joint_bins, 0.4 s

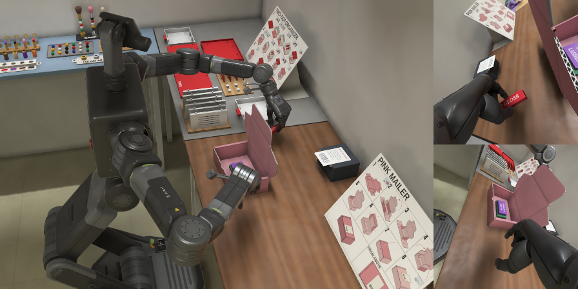R joints 71 75 -83 126 89 -47 -18, 354 -215 912, 0 0 -100, 44 90 0, 34, tips 15 13 124, 15 81 126, 6 44 74, -10 41 66, -22 39 60. L joints 72 33 -71 68 92 -60 -35, 592 137 894, 0 0 -100, -47 88 1, 9, tips 15 -30 124, 15 -61 125, 6 -45 63, -10 -43 56, -22 -42 51. Torso joints 304. Base. Camera -1 -1278 2088, 19 74 -65, 97 -23 1

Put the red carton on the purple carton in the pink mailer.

128 128 128 128 128 128 128 90 128 128 128 128 128 128 128 128 128 128 128 128 128 128 128 142 124 121 140 92 135 209 0 128 128 128 128 128 128 128 128 128 128 128 128 128 128 128 128 128 128 128
